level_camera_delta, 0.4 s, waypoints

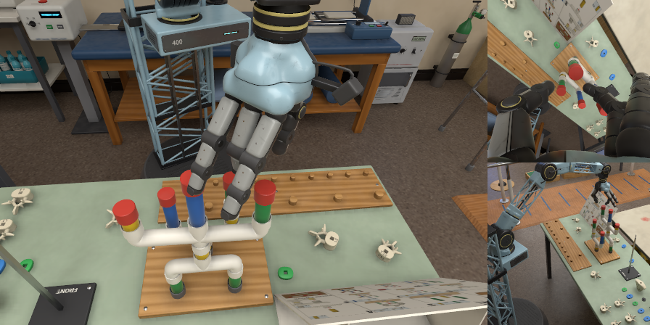R 39 292 327, -1 100 -2, -63 -2 -78, 52, tips 0 -38 176, 30 115 165, 0 37 178, -30 113 166. Base. Camera 1421, 2 69 73, 100 -2 0

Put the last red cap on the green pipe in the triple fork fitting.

R491464591501500500504t500498500i500509493m500502500r500510492 B500500500
